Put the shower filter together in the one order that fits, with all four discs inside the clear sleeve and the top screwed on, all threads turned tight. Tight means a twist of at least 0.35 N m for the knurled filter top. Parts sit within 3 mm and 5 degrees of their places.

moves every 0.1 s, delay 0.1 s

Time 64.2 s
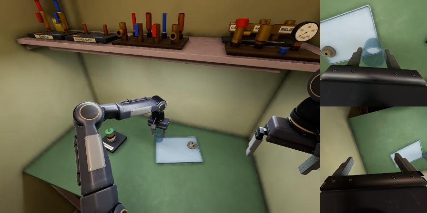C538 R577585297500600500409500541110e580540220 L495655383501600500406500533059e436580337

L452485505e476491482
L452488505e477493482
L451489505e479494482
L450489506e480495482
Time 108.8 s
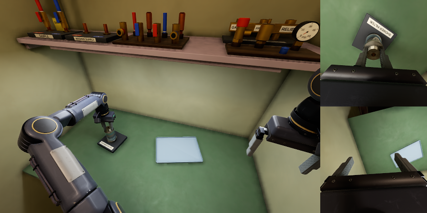C538 R577585297500600500409500541110e580540220 L420656393500600500401500513032e408581317

L501499498500551500500
L502499498500552500500e494509500
L502499498500552500500
L502499498500551500500
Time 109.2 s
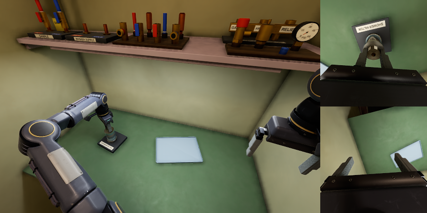C538 R577585297500600500409500541110e580540220 L420656393500600500438500579032e405584317

L502499498500551500500e495510500
L502499498500552500500
L502499498500551500500
L502499497500549500500e496508500
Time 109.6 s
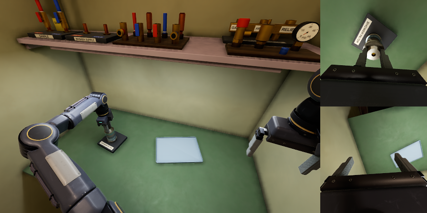C538 R577585297500600500409500541110e581540219 L420656393500600500510500600032e403588317

L502500497500535500500
L502500497500518500500
L502501497500511500500
L502501497500510500500
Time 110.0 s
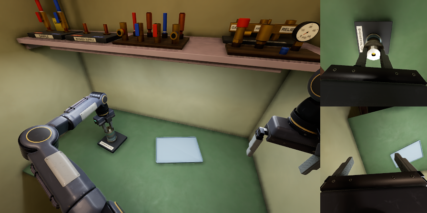C538 R577585297500600500409500541110e580540219 L420656393500600500558500581032e402590317

L502501497500510500500
L502501497500510500500
L502501497500510500500
L502501497500510500500
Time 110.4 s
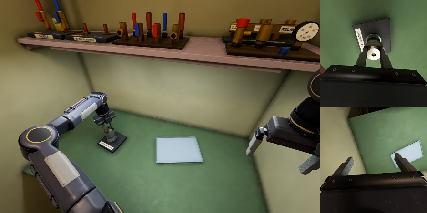C538 R577585297500600500409500541110e580540219 L420656393500600500570500572032e402591317

L502501497500509500500e498505500
L502501497500510500500
L502501497500510500500
L502501497500510500500
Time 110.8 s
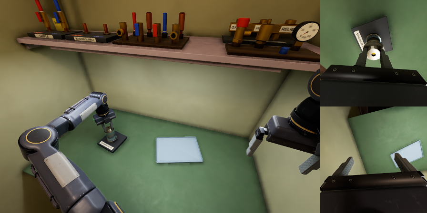C538 R577585297500600500409500541110e580540220 L420656393500600500579500561032e402591317

L502501497500511500500
L502501497499510500500
L502501497499508500500
L502501497499506500500
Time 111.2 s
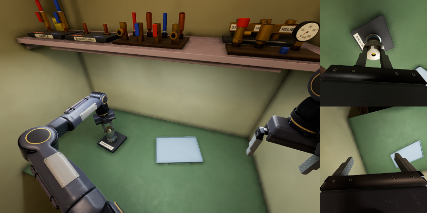C538 R577585297500600500409500541110e580540220 L420656393500600501587500550032e401592317

L502501497499505500500
L501499499500499500500
hold
hold
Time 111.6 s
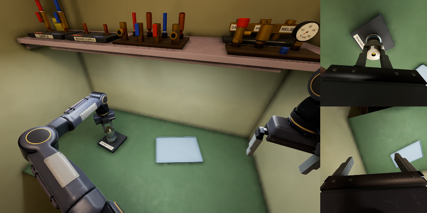C538 R577585297500600500409500541110e580540220 L420656393500600501589500546032e401592317

hold
hold
L501499499500498500528
hold
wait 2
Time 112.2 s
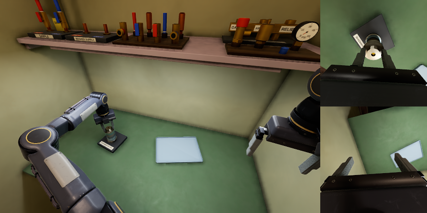C538 R577585297500600500409500541110e580540220 L420656393500600500588500547049e401592317

hold
hold
L500495498
L500488498
L500478498
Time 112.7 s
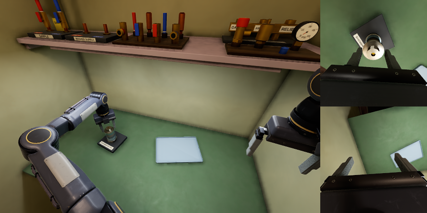C538 R577585297500600500409500541110e580540220 L420656393500600500588500548060e401591317

L502466497
L504461490
L507466478e498480482
L509475472
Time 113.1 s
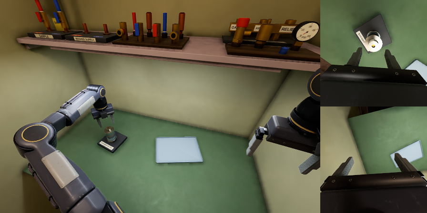C538 R577585297500600500409500541110e580540220 L420643392500600501588500547060e403584314

L509482475
L507490483
L503496492
hold
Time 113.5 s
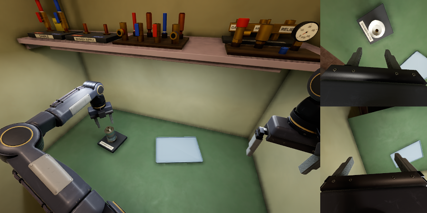C538 R577585297500600500409500541110e580540220 L424635382499600501588500548060e402577307

hold
hold
hold
hold
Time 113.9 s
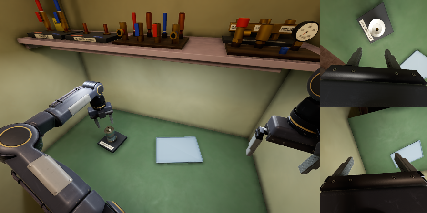C538 R577585297500600500409500541110e580540220 L424635382500600500588500548060e402577306

hold
hold
hold
hold
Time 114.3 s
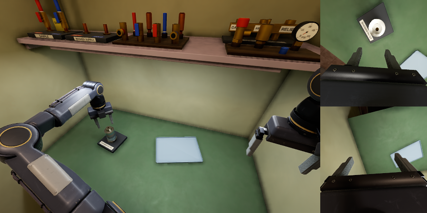C538 R577585297500600500409500541110e580540220 L424635382500600500588500548060e402577306

done
